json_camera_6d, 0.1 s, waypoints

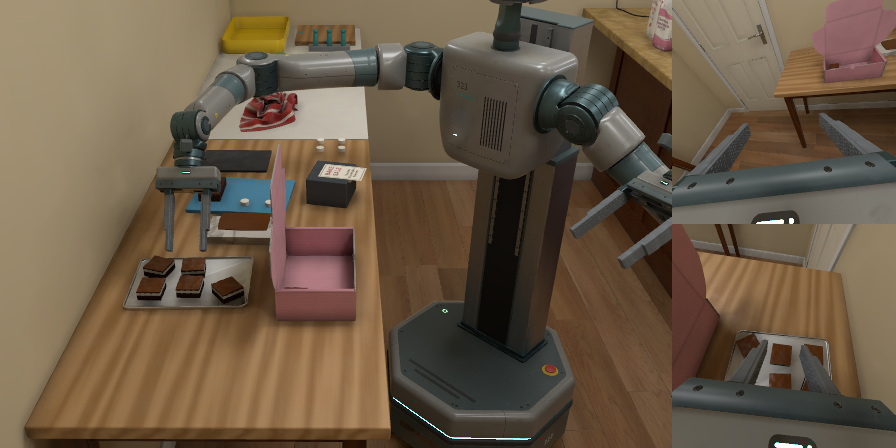R -315 45 1464, 0 99 -16, -100 0 2, 60. L 471 36 1237, -80 60 -1, -28 -35 90, 128. Base. Camera 1708, -1 -86 -51
{"right": {"position": [-0.315, 0.045, 1.464], "rotation": [-0.024, -0.164, -0.986, -1.000, 0.002, 0.024], "gripper": 0.060}, "left": {"position": [0.471, 0.036, 1.237], "rotation": [-0.532, -0.721, -0.444, -0.276, -0.348, 0.896], "gripper": 0.128}, "base": [0.000, 0.000, 0.000]}

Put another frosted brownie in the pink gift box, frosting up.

{"right": {"position": [-0.315, 0.063, 1.469], "rotation": [-0.021, -0.168, -0.986, -1.000, -0.002, 0.022], "gripper": 0.060}, "left": {"position": [0.471, 0.036, 1.237], "rotation": [-0.531, -0.722, -0.443, -0.276, -0.347, 0.896], "gripper": 0.128}, "base": [0.000, 0.000, 0.001]}
